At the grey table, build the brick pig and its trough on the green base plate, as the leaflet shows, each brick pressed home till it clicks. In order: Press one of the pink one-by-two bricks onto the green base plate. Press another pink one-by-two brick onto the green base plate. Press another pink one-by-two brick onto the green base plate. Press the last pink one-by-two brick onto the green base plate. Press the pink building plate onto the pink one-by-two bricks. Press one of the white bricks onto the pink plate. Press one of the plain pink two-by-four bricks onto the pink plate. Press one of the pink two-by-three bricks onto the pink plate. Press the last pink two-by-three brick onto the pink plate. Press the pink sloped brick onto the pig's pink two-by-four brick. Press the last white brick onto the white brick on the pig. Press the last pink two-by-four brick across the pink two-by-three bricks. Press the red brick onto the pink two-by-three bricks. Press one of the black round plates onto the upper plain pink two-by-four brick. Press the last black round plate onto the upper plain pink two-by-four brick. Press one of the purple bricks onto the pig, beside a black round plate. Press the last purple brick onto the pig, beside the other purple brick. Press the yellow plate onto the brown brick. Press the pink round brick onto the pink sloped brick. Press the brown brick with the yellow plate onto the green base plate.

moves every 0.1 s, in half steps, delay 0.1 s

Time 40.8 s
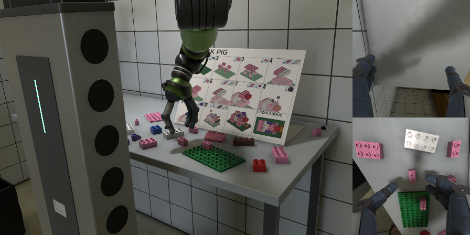C518 R498580486501600501576499564051t500465646i512534647m488534647e511492416 L408545622500600500438500421126t500575645i512426647m488426647e422473551

hold
hold
R501506497t500505500i500495500m500495500
R502514499500498500500
R503528501t500505500i500495500m500495500
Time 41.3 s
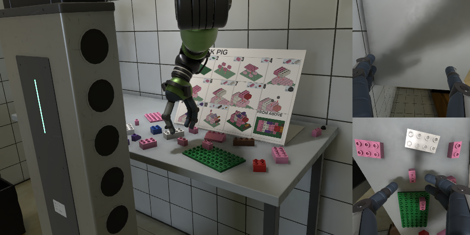C518 R498580486501600500576499565047t500467646i512532647m488532647e511492417 L408545622500600500438500421126t500575645i512426647m488426647e422473551

R503538501500496500500t500505500i500495500m500494500
R503542501t500505500i500495500m500494500
R502538499t500506500i500495500m500494500
R501530497t500506500i500495500m500494500
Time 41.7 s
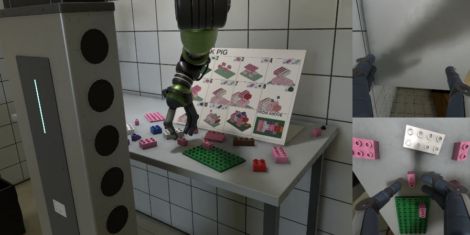C518 R499586486501600500575500567035t500473646i512526647m488525647e511492420 L408545622500600500438500421126t500575645i512426647m488426647e422473551

R501522497t500506500i500495500m500494500
R499514498t500506500i500495500m500494500
Rt500506500i500495500m500494500
Rt500506500i500495500m500494500
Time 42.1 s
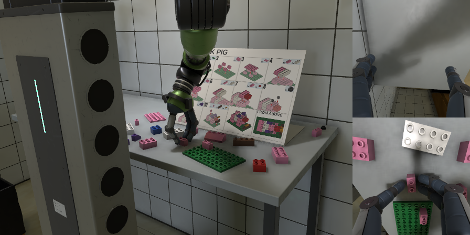C518 R499590486501600500575500567022t500480646i512520647m488519647e511492422 L408545622500600500438500421126t500575645i512426647m488426647e422473551

Rt500506500i500495500m500494500
Rt500506500i500495500m500494500
Rt500501500i500495500m500499500
R501500497t500506498i500496499m500495498
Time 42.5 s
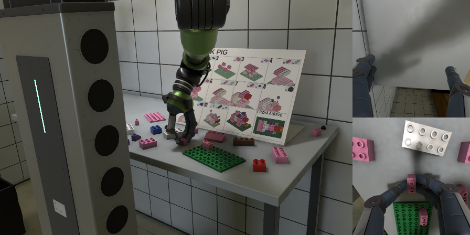C518 R498590486501600500575500567012t500485646i512516647m488514648e511492422 L408545622500600500438500421126t500575645i512426647m488426647e422473551

Rt500515493i500489496m500488495
Rt500523487i500484492m500481491
Rt500524487i500482492m500480491
Ri500481492m500479491
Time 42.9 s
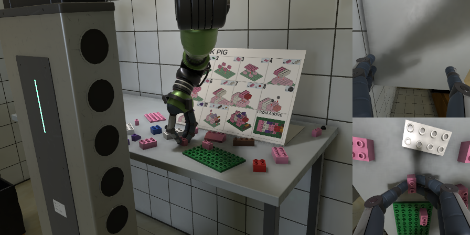C518 R499590486501600500575500567009t500488645i512515647m488514647e511492422 L408545622500600500438500421126t500575645i512426647m488426647e422473551

Rt500522489i500481492
Rm500479490
hold
R501492497
R501482497
R502470495
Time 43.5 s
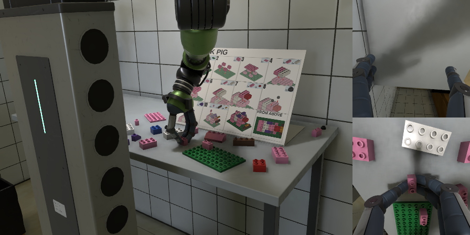C518 R499589486501600500575500567009t500488644i512515647m488514647e511492422 L408545622500600500438500421126t500575645i512426647m488426647e422473551

R503458488502500499500
R512458465503502496500
R524466433505502496500
R532482412506504493500
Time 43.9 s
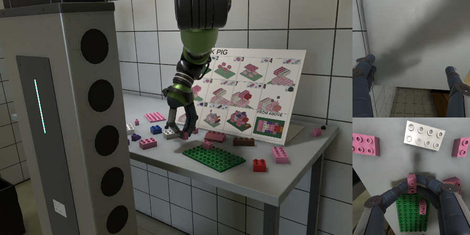C518 R500583484501600501575498566009t500488644i512515647m488514647e511492417 L408545622500600500438500421126t500575645i512426647m488426647e422473551

R535496404506502493500
R529506416506502493500
R523512436504502494500
R515518456
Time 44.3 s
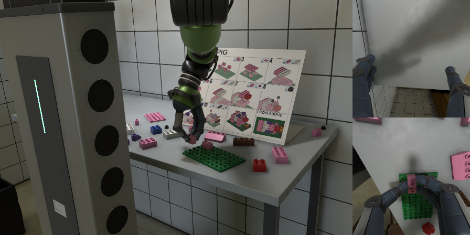C518 R505583470505600504576494565009t500488644i512515647m488514647e510490402 L408545622500600500438500421126t500575645i512426647m488426647e422473551

R510522473
R506522484
hold
hold
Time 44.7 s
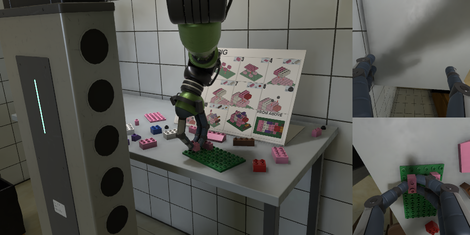C518 R507586466506600504576493565009t500488644i512515647m488514647e508489398 L408545622500600500438500421126t500575645i512426647m488426647e422472552

hold
hold
R501500497501500497500t500521490i500480491m500478490
R504502498
hold
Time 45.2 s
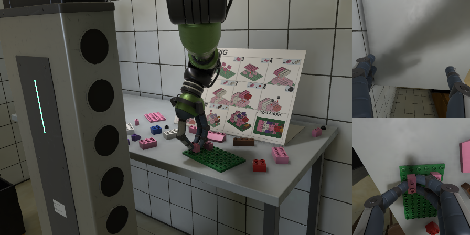C518 R507586466507600505576492565009t500488645i512515647m488514647e508489399 L408545622500600500438500421126t500575645i512426647m488426647e422473551

R501504497
R501504497
R501506497
R501508497
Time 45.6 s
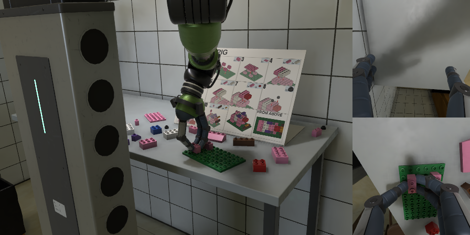C518 R507587465507600505576491565009t500488645i512515646m488513647e508489399 L408545622500600500438500421126t500575645i512426647m488426647e422472551

R501508497
R499512498
R499516498
R501520497
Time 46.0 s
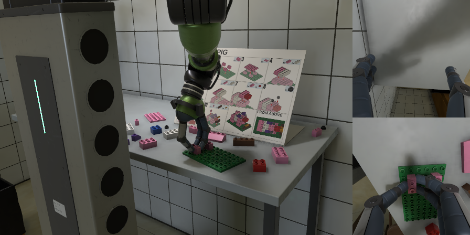C518 R507588466507600505576491565009t500488645i512515646m488513647e508489399 L408545622500600500438500421126t500575645i512426647m488426647e422472551

R501518497
R501520497t500522488i500481492m500480491
hold
hold
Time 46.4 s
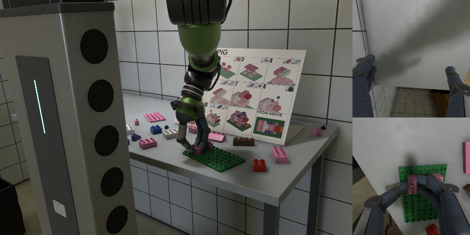C518 R507589466507600505576492565009t500489644i512515646m488514647e509489400 L407545622500600500438500421126t500575645i512426647m488426647e422472552

R501516497
R501508497
R501502497
R501500497
R501500497500498500500
hold
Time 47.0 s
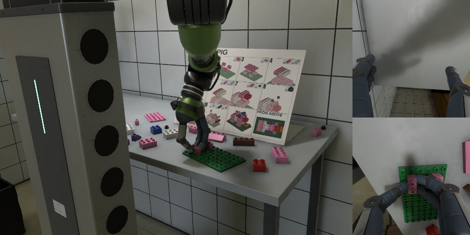C518 R507589466507600505576491565009t500488643i512515646m488514647e509489400 L408545622500600500438500421126t500575645i512426647m488426647e422472552

hold
R501502497500500500500
hold
Rt500512495i500490496m500489496
R499500498t500501500i500499500m500499500
R499496498t500499500i500501500m500501500
R499494498t500497500i500503500m500503500
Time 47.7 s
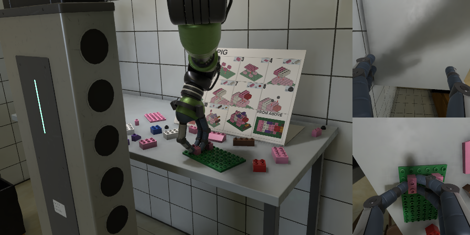C518 R507589466508600505575491565011t500487644i512516646m488514647e509489400 L408545622500600500438500421126t500575645i512426647m488426647e422473551

R501490497t500497500i500503500m500503500
R501480497t500491500i500508499m500509499
R500470500500504500500t500483501i500515500m500516500
R499458507500508500500t500476501i500522500m500523500
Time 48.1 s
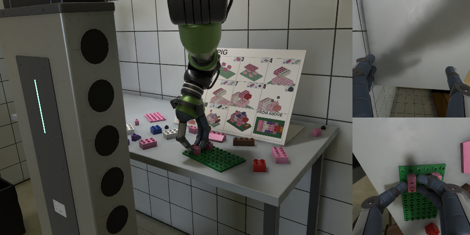C518 R507587466507600505575491565019t500483644i512520646m488519647e509489399 L408545622500600500438500421126t500575645i512426647m488426647e422473551

R501456526500524500500t500480501
R502460552499546503500
R503472572499568503500i500504500
R502482583500582504500
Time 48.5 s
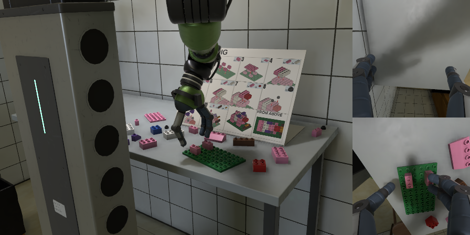C518 R507581469508600504582492557064t500459646i512540647m488540647e508489399 L408545622500600500438500421126t500575645i512426647m488426647e422472551

R502490583500590504500
R501494581500592504500
R502498579503594505500
R501502577503592505500
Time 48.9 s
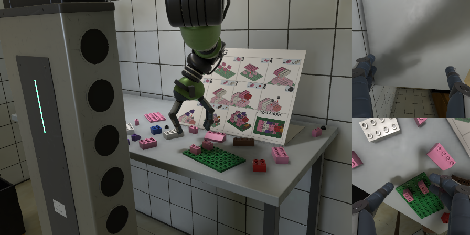C518 R507579483507600499599493513066t500458646i512541647m488541647e508490406 L408545623500600500438500421126t500575645i512426647m488426647e422472551

R502502579504592505500
R501504581504592505500
R501504581504590503500
R502504583504584503500
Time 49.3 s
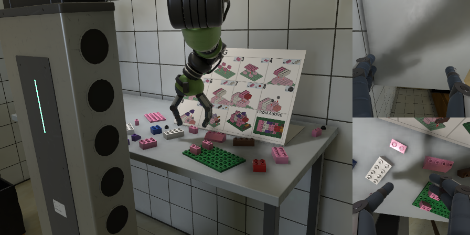C518 R507579495504600498593496463066t500458646i512541647m488541647e509491410 L408545622500600500438500421126t500575645i512426647m488426647e422473551

R501504572504572503500
R501502559505554502500
R500502538504534500500
hold
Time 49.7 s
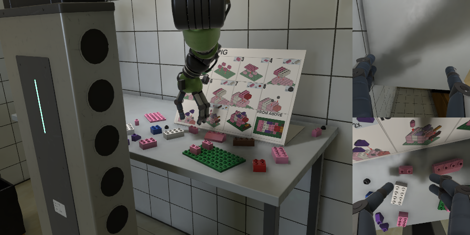C518 R507580508501600498569498428066t500458646i512541647m488541647e510492416 L408545622500600500438500421126t500575645i512426647m488426647e422473551

hold
R500500500
hold
hold
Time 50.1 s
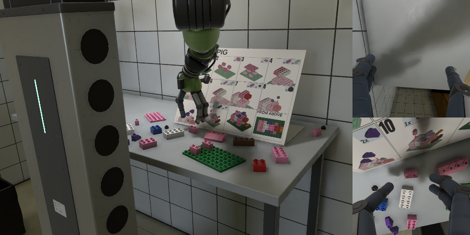C518 R507580511501600499564498423066t500458646i512541647m488541647e511492417 L408545622500600500438500421126t500575645i512426647m488426647e422473551

R501506497t500504500i500496500m500496500
R501514497t500505500i500495500m500495500
R501528497t500505500i500495500
R501538497t500505500i500495500m500495500
R501542497t500505500i500495500m500495500
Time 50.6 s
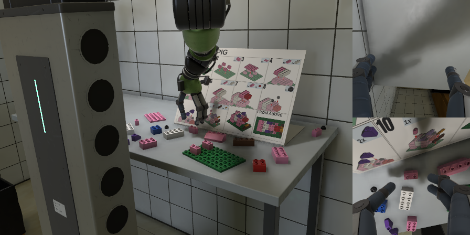C518 R507582511501600499564498423058t500462646i512537647m488537647e511492418 L408545622500600500438500421126t500575645i512426647m488426647e422473551

R501538497t500505500i500495500m500495500
R501530497t500505500i500495500m500495500
R501524497t500505500i500495500m500494500
Rt500505500i500495500m500494500
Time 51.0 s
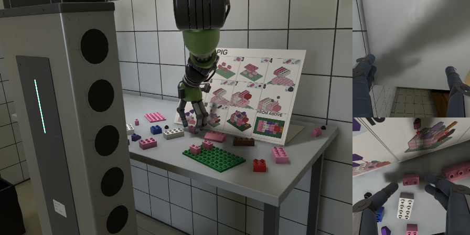C518 R507589511501600499564498423047t500467646i512532647m488532647e511492421 L408545622500600500438500421126t500575645i512426647m488426647e422473551

Rt500505500i500495500m500494500
Rt500505500i500495500m500494500
Rt500505500i500495500m500494500
Rt500505500i500495500m500494500
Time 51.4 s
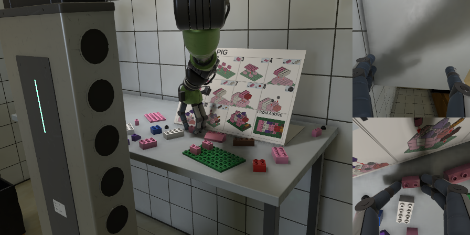C518 R507590511501600499564498423035t500473646i512526647m488525647e511492422 L408545622500600500438500421126t500575645i512426647m488426647e422473551

Rt500505500i500495500m500494500
Rt500505500i500495500m500494500
Rt500500499i500500499m500494500
Rt500499499i500500499m500494499
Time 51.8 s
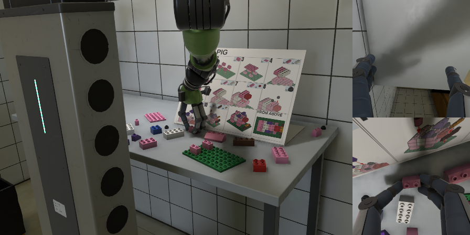C518 R507590511501600499564498423026t500478646i512523647m488518647e511492422 L408545622500600500438500421126t500575645i512426647m488426647e422473551

Rm500494499
R499500498m500494500
hold
Rt500499500m500495500
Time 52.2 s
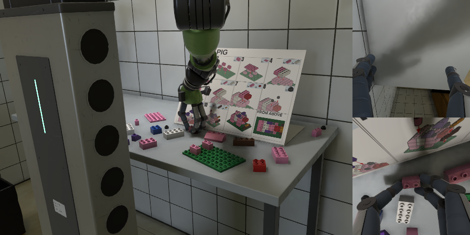C518 R507590511501600499564498423024t500476645i512524646m488512646e511492422 L408545622500600500438500421126t500575645i512426647m488426647e422473551

Rm500495500
Rt500501500m500499499
Rt500506499i500496499m500497498
Rt500511497i500492498m500494497
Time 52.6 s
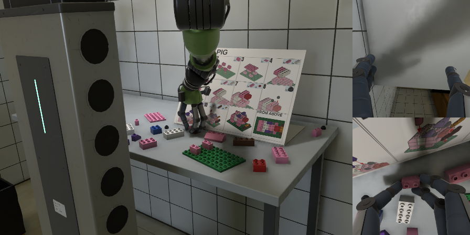C518 R507590511501600499564498423022t500476645i512523646m488507647e511492422 L408545622500600500438500421126t500575645i512426647m488426647e422473551

Rt500512496i500490497m500492496
Ri500489497m500494497
Ri500487496m500496498
Rm500498500
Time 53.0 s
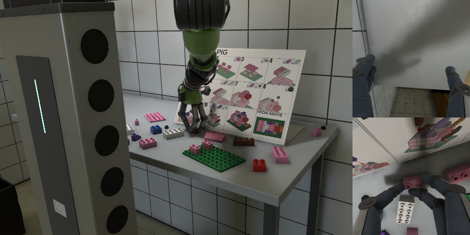C518 R507590511501600499564498423014t500481644i512524646m488500643e511492422 L408545622500600500438500421126t500575645i512426647m488426647e422473551

hold
R501498497t500508498
R501490497
R500478496
R497466495
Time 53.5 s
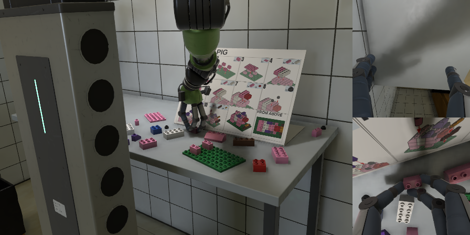C518 R507590511501600499564498423013t500481644i512524646m488498643e511492422 L408545622500600500438500421126t500575645i512426647m488426647e422473551

R493458490
R478458468500502500500
R462464443499504498500
R442478414498508496500
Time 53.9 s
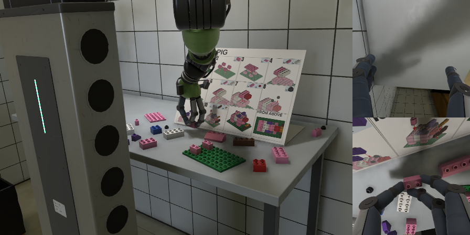C518 R506584508502600499563498423013t500481644i512524646m488498643e511492418 L408545622500600500438500421126t500575645i512426647m488426647e422473551

R429492396497510495500
R428504394497510495500
R436510406497508495500
R452510430498506496500
